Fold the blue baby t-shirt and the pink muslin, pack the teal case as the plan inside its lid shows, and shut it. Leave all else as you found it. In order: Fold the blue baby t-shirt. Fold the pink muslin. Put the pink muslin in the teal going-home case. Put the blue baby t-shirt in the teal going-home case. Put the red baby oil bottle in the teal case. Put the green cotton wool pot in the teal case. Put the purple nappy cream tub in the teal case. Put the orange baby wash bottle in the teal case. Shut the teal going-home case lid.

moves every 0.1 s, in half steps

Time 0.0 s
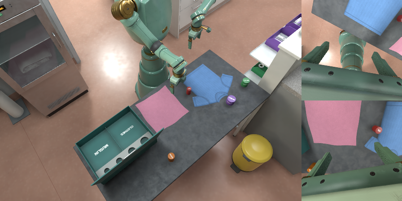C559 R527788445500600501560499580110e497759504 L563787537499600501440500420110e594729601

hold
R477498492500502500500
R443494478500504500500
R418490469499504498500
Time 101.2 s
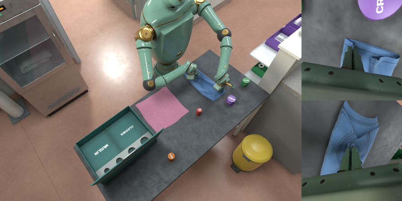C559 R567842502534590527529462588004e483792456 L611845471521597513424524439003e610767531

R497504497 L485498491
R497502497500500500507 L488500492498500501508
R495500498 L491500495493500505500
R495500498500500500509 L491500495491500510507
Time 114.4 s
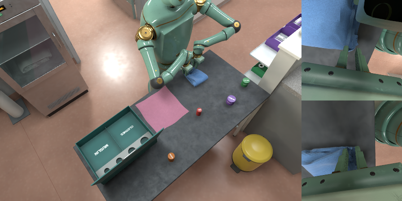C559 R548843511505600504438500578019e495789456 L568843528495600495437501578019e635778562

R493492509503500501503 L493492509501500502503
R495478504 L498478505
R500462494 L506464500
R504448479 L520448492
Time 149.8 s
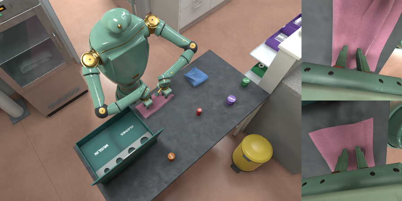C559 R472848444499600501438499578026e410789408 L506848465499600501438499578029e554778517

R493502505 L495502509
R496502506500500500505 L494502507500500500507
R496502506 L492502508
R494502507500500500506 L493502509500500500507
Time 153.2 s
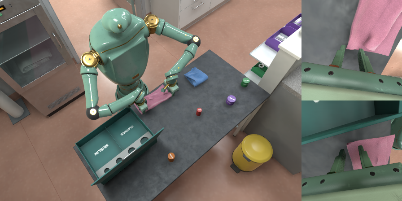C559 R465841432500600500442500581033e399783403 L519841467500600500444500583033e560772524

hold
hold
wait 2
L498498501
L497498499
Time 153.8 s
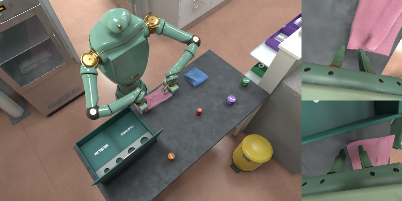C559 R465841432500600500442501581033e399783403 L519841467500600500444500583033e560772525

hold
hold
hold
R500504500 L498504501
R500510500 L498510501
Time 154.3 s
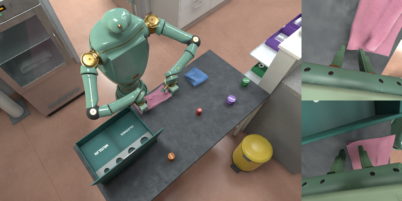C559 R466842432500600500442501581033e399783403 L519842466500600500444500583033e559773524

R499518503 L500520500
R497524503 L500524500
R496522502 L498520501
R496514502 L498514501
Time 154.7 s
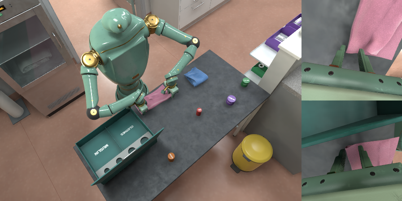C559 R465846432500600500442501581033e399786404 L519846466500600500444500583033e559775524

R498506501
hold
R500500500
hold
L500500500
R500500500 L500502500
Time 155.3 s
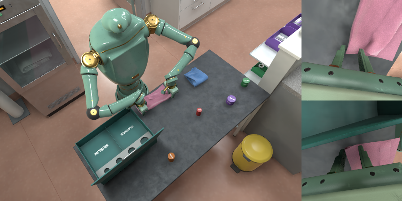C559 R465847432500600500442501581033e399786404 L519847466500600500444500583033e558776524

R500504500 L500504500
R498506501 L499506503
R498506501 L499506503
L498504501
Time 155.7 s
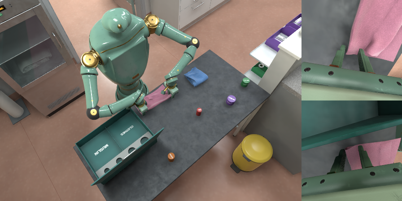C559 R465848432501600500442501581033e398787404 L519848466500600500444500583033e558776524

L500506500
hold
R498506501500500500496 L499506503500500500496
R499506503 L499504503
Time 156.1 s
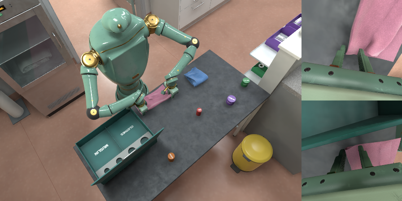C559 R465848432501600500442500581030e399787404 L519848466500600500444500583029e558776524

R497504503500500500496 L499504503500500500496
L497504503
R497504503498500501496 L498504505499500498496
hold
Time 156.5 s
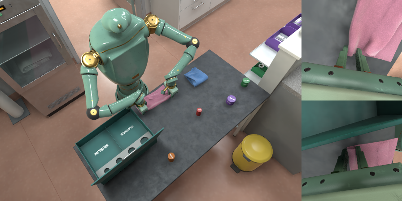C559 R465848433500600500442500581022e399787404 L518848467500600500444500583021e558776524

R497504503500500500496 L498506505500500500496
R497506503
R497504503500500500496 L498504505500500500496
R495504504 L498504505
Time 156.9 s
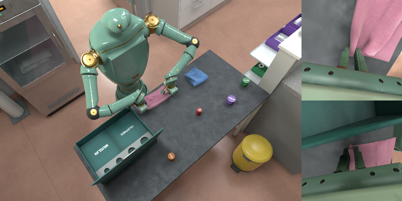C559 R464848433500600500442500581014e398787404 L518848467500600500444500583014e558776525

R495504504500500500496 L498506505500500500496
L496506506
R497506503500500500494 L496506506502500499494
R495506504500500500494 L496504506502500499494
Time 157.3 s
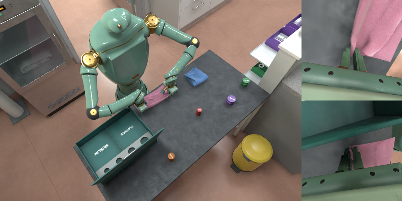C559 R464848434500600500442500581009e398787404 L517848468500600500444500583010e558776525

R495504504 L496504506500500500495
L498506505500500500495
R497506503
hold
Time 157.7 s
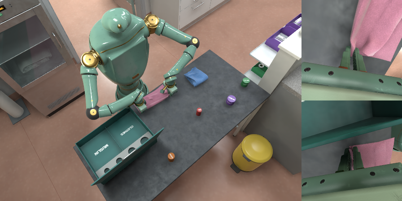C559 R464848434501600500442501581009e398787404 L517848468500600500444500583009e558776525

hold
R499496503 L498494505
R497484503 L498482505
R499466503498498501500 L495466504500498500500
R499454503 L493454505500496500500
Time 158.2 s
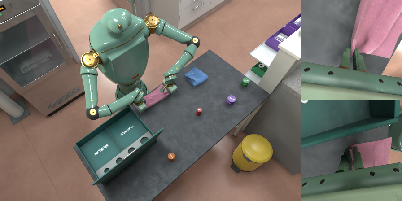C559 R463844434500600499441501581009e398785403 L517844469500600500444500583009e559774525

R499450503501496502500 L494450507500496500500
R497452503 L493450509501496502500
R497452503 L492452512503496501500
R498452505500498500500 L490452513
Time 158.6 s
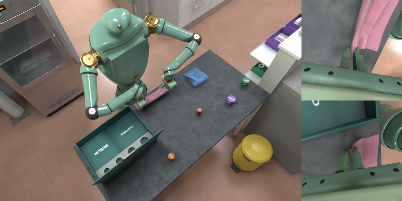C559 R463834435500600500440500580009e400778401 L515834471500600500441500581009e561768525

R496452506 L490452513500498500500
R496452506 L490452513500498500500
R496450506501498502500 L490452513500496500500
R496450506 L490452513
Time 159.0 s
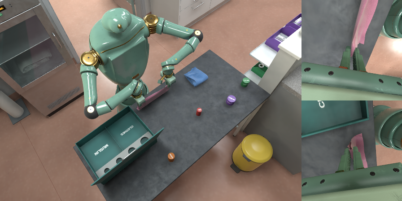C559 R462824436500600500439500579009e401770398 L513824473500600500440500580009e563761525

R496452506500498500500 L490452513500498500500
R496454506500498500500 L490452513502498499500
R497462503 L492460512
R497472503e504484498 L492472508500498500500
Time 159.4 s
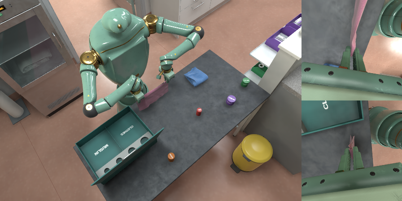C559 R462815437500600500438500578009e402763397 L512815476500600500439500579009e563753525

R499484503 L495486504
hold
R500500500500498500500
hold
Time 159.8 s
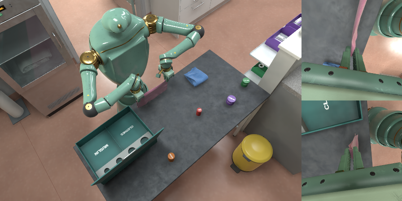C559 R462812437500600500438500578009e403762397 L511812476500600500438500578009e563752526

hold
hold
hold
hold
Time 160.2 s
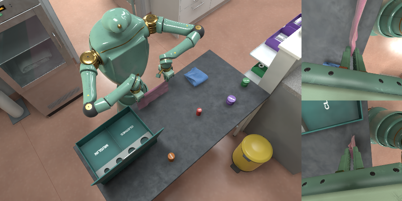C559 R462812437500600500437500578009e403762397 L511812476500600500438500578009e563752526

hold
hold
hold
hold
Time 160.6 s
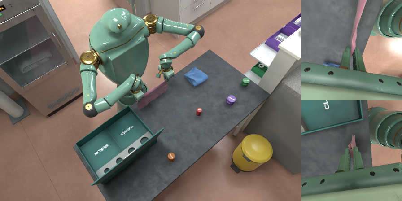C559 R462812437500600500437500578009e403762397 L511812476500600500438500578009e563752526

hold
hold
hold
hold
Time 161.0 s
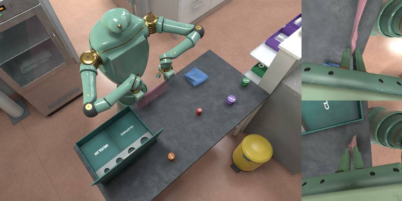C559 R462812437500600500437500578009e403762397 L511812476500600500438500578009e563752526

hold
hold
hold
hold
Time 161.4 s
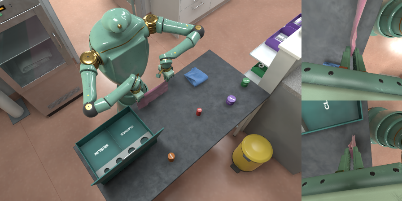C559 R462812437500600500437500578009e403762397 L511812476500600500438500578009e563752526

hold
hold
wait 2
R498506501 L501506502
R499514503 L499514503
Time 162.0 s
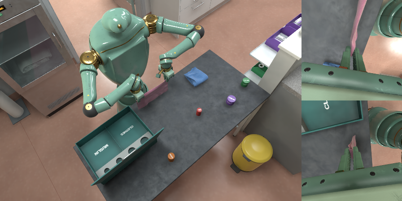C559 R462813437500600500437500578009e402763397 L511813476500600500438500578009e563752526

R499522503 L498522501
R500528500 L499528498
R504530494 L505532496
R508530488 L509530490
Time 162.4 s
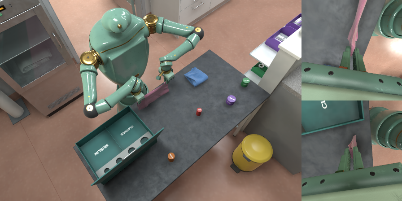C559 R462819437500600500437500578009e402767397 L511819476500600500438500578009e563756525

R511528485 L512528486
R513528484 L515526483
R515526483 L516526480
R518524480 L516526480
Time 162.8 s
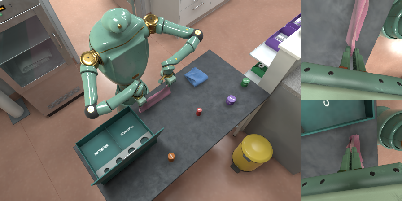C559 R465825433500600500437500578003e402771399 L514825472500600501438500578009e562761525

R517524478 L518524480
R517524478 L518522480
R518524480 L517524478
R518524480 L515524479
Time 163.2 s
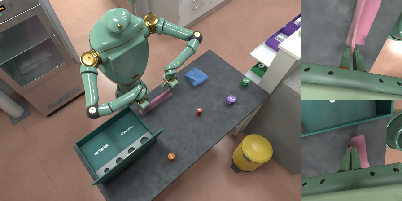C559 R468830429499600500437500578003e403775400 L518830468500600500438500579009e561764524

R517522478 L516524480
R515524479e506522508 L518524480
R518524480e506522508 L518524480
R518524480e508520510 L517522478
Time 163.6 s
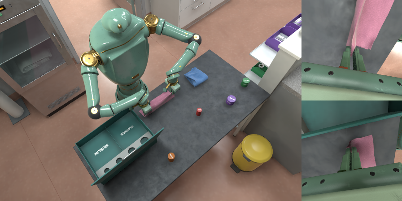C559 R472835424499600500437499578003e404779401 L521836463500600501438499578009e560768523

R517522478 L519522477
R517522478 L517524478
R517522478 L517524478
R519522477 L517522478
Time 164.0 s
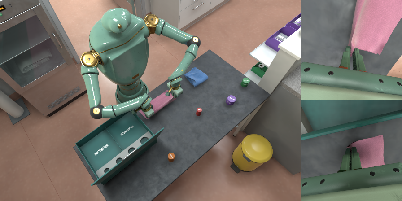C559 R476840419500600500437500578003e406782403 L525841458500600500438500578009e559771521

R517522478 L518522480500500500500
R518522480 L518522480
R515518483 L514518481
R510512487 L510512487
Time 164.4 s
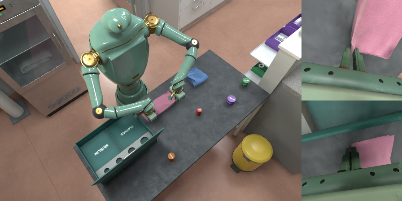C559 R480845415500600500437500578003e409784405 L529845454500600501438499578009e557774518

R504506494
L502500499
hold
L500500500
R500500500500500500515 L500500500500500500514
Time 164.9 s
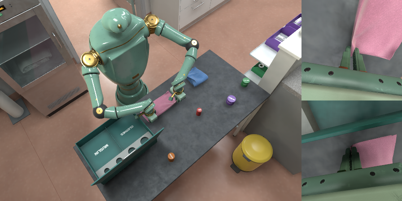C559 R480846414500600500437500578003e409785405 L529846453500600500438500578009e556774518

R501502497 L501500497500500500509
R505502496500500500523 L502500495500500500510
R506498493 L504498494
R506494493 L506496493
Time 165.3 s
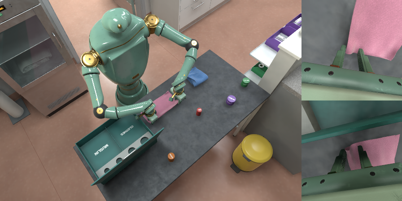C559 R481846413500600500437500578031e410785405 L530846452500600501438499578031e556774517

R504484494 L504484494
R501470497500500500504 L501470497500500500504
R493454503 L499454507
R485442511 L494442518
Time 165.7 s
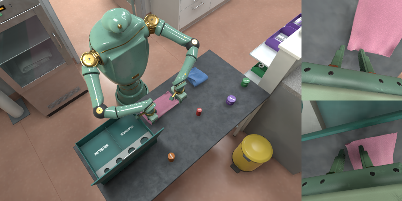C559 R481841413500600500437500578035e410782404 L531841452500600500438500579035e557771517

R473434518 L490434532
R463436524500500500504 L485436543500500500505
R459444530 L481442547
R460454530 L479454543
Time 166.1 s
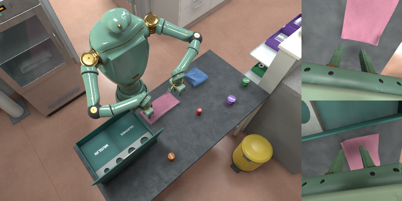C559 R475829416501600500437501578039e404774400 L528829458500600500438500579040e561763523

R475474519 L487474527
hold
hold
L500500500
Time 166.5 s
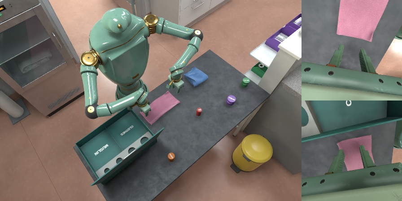C559 R471824419500600500437500578039e402771399 L526824463500600500438500579040e562761525

R501498502 L496498502500498500500
R504498500500494500500 L493500503500492500500
R508500499501486502500 L488502503500486500500
R516504498501476502500 L482502503500478500500
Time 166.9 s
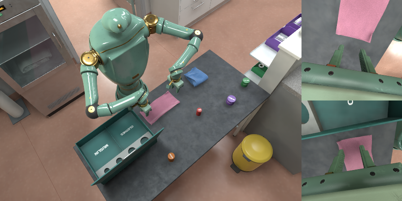C559 R472824419500600500434500575039e403771399 L525824463500600500434500575040e562760524

R520504496500470500500 L476502506497470499500
R523504497502468499500 L474504505497466499500
R522502495502466499500 L472504505498466501500
R524502494501466502500e521516509 L473504507500466500500
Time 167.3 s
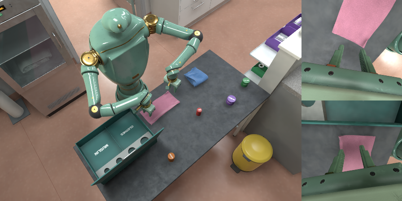C559 R477825418499600501418499557039e408773400 L520825464501600499418501557040e562760522

R522504495500466500500 L474504506498468501500
R523504497500466500500 L474504505498466501500
R522502495500466500500 L472502505498466501500e495504487
R523504497500466500500 L473502507500466500500
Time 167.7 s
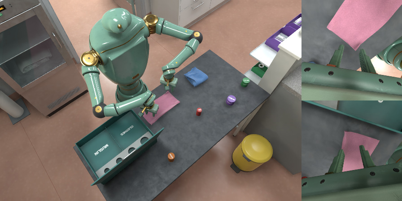C559 R481826417499600502407498538039e412776402 L515826465501600498408501538040e561760520

R522504495502468499500 L474504506500468500500
R524502496503468501500 L472504505497466499500
R523504497501466502500 L472504505497466499500
R525506503500466500500 L472506501498466501500
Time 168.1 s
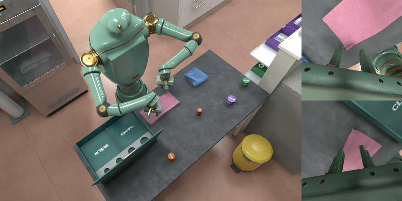C559 R487827416497600503401497511039e417778404 L509827466502600498401503511040e559759516

R524510510502468499500 L474508494498468501500
R525512518502466499500 L470514486498468501500
R528514525502466499500 L470516480498466501500
R529516529502466499500 L469516478496466502500
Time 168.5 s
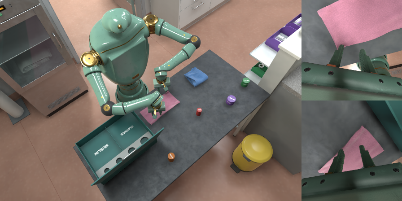C559 R492830419497600504401497486039e423781407 L503830464503600497401502487040e556760510

R529518529502468499500 L469516478496466502500
R528518530502466499500 L468518476496466502500
R528518530502466499500 L468518476498466501500
R528516530502466499500 L469516478498468501500
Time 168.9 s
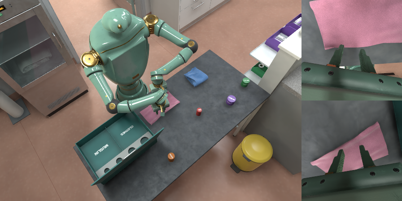C559 R498833425496600505406498465039e430784412 L497833459503600496406502465040e551762503

R529516529502466499500 L469516478496468502500
R528518530502466499500 L471518477496466500500
R527520528502470499500 L472520479496468500500
R517526519501480497500 L479526487498480501500
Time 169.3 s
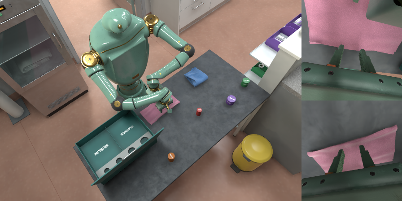C559 R504838431495600505419499441039e436786418 L490838454505600495419501441040e545764496

R508530508499490498500 L491530493498490501500
R502522504 L497522497
R501506502 L498506501500500500500
hold
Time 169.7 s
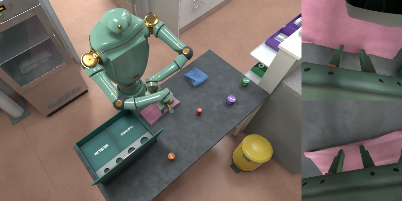C559 R506842433495600505422499437039e437789421 L489842453504600495422500438040e543767495

L500498500
hold
hold
R498506501 L500506500
R498520501 L500518500
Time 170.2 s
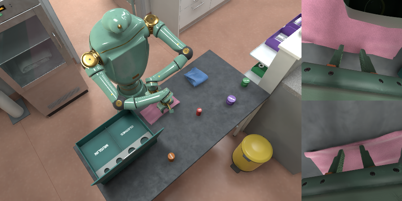C559 R505843432495600505422499438039e437789421 L489843453505600495422500438040e543767495

R498528501 L500526500
R499528503 L500528500
R499522503 L500522500
R498514501 L500512500
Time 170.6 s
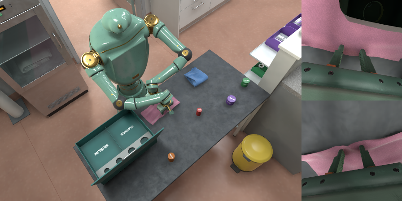C559 R505848433495600505422500438039e436792422 L489848453504600495422501438040e542771496

L501508502
R498508501
hold
R498506501 L501506502
R498506501501500502495 L501506502500500500494
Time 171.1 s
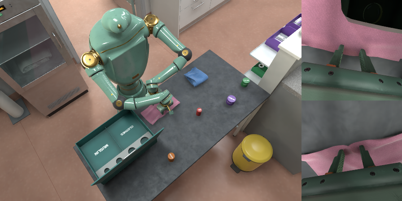C559 R505848433496600505422500438039e436792422 L489848453505600495422500438040e543771496

hold
L501504502
R497506499501500502497 L501504502500500500497
hold
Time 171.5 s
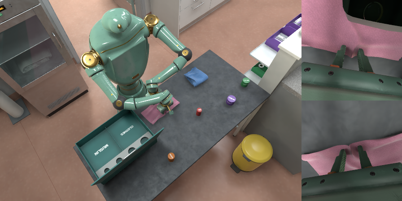C559 R505848433496600506422500438031e436792422 L489848453504600495421500438031e543771496

L500506500
R497506499499500503497 L500506500500500500497
R497506499499500503497
R497506499500500500497 L501504502500500500497
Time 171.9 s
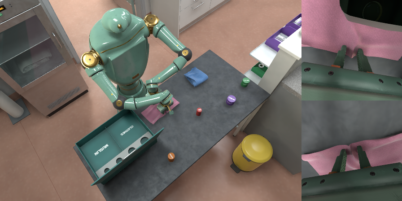C559 R505848433496600505422500438029e436792422 L489848453505600495421500438028e542771496

hold
R497506499501500502496 L500506500500500500496
hold
hold
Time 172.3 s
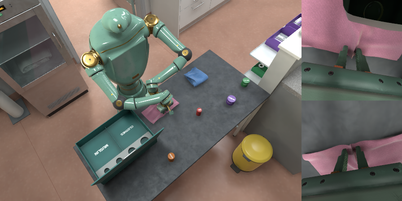C559 R505848433496600506422500437022e436792422 L489848453505600495421500438021e542771496

hold
R498506501498500501494 L501504502500500500494
hold
R497506499501500502497 L501506502
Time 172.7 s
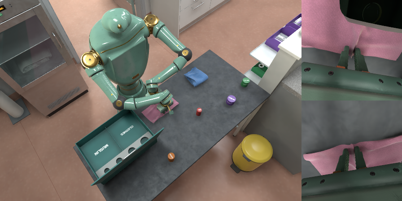C559 R505848433496600505422500437013e436792422 L489848453505600495421500438015e543771496

hold
R497508499501500502497 L501506502500500500494
hold
R497506499498500501497
